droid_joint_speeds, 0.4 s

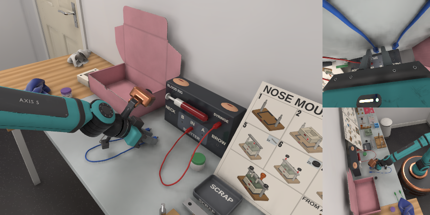R joints -20 -3 125 -56 14 65, 707 189 16, 77 7 -64, -8 100 0, 28. Camera 470 -371 554, 36 75 -56, 91 -42 3

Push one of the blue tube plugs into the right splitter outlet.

[0.00, 0.00, 0.00, 0.01, 0.00, -0.01, 1.00]
